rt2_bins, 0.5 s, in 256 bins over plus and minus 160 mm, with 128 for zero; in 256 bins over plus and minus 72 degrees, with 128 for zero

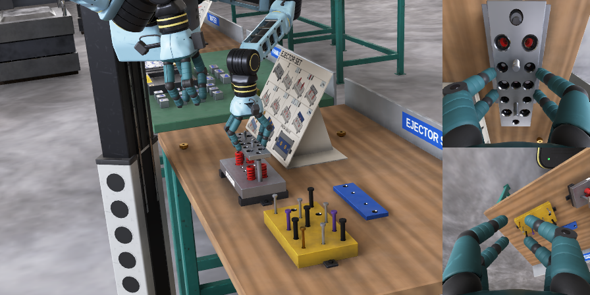R 271 -452 1190, 14 0 -99, 0 100 0, 22, tips 19 -19 131, 19 19 131, -19 19 131, -19 -20 131. L 276 -56 949, 0 0 -100, -86 -51 0, 51, tips 19 33 130, 19 -34 131, -19 -34 131, -19 34 131. Base. Camera 702 -1615 1521, -29 90 -34, 96 28 -8

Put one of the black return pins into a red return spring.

0 128 128 128 128 128 128 204 128 128 128 128 128 128 128 128 128 128 128 128 127 128 123 128 128 128 172 128 128 128 128 128 128 128 128 128 128 128 128 128 128 128
